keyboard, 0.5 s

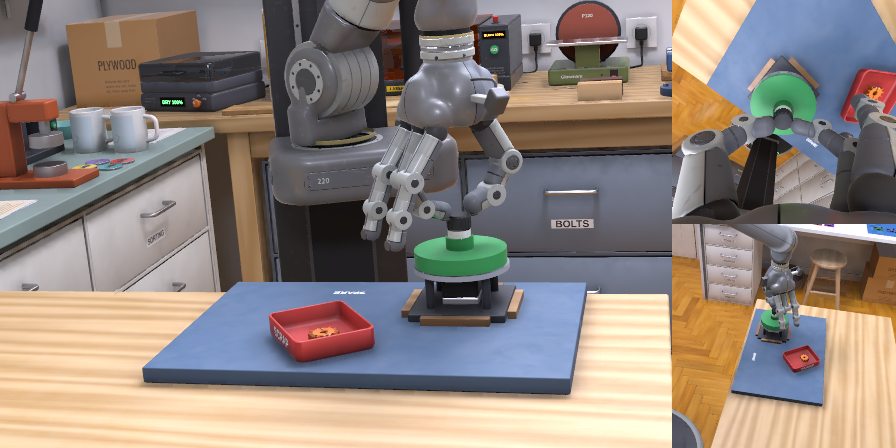R 112 314 1238, 0 100 0, -91 0 -41, 18, tips 0 -23 158, 30 95 176, 0 19 161, -30 95 177. Camera 445, -2 25 97, 100 8 0

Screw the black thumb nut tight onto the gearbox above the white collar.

> w2 e60 x15
